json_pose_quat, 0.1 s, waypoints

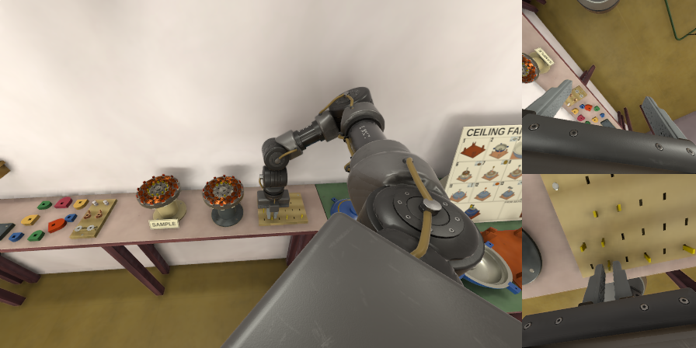R 395 -420 45, 0 0 -100, -67 -74 0, 14. L 583 246 498, 0 0 -100, 0 100 0, 110. Base. Head -46 43. Camera 108 -60 691, 51 -53 -68, -72 -69 0
{"right": {"position": [0.395, -0.420, 0.045], "rotation": [0.001, -0.933, 0.361, 0.001], "gripper": 0.014}, "left": {"position": [0.583, 0.246, 0.498], "rotation": [0.000, 0.000, -1.000, 0.000], "gripper": 0.110}, "base": [0.000, 0.000, 0.000], "head": [-0.804, 0.752]}

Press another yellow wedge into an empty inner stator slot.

{"right": {"position": [0.395, -0.419, 0.045], "rotation": [0.001, -0.932, 0.363, 0.001], "gripper": 0.000}, "left": {"position": [0.583, 0.245, 0.498]}, "head": [-0.797, 0.750]}
